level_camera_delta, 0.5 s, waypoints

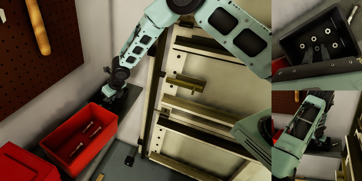R -93 555 602, -25 95 20, 63 0 77, 26. Camera 584, 4 63 78, 100 -6 0

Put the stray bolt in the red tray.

R510450560500528500500
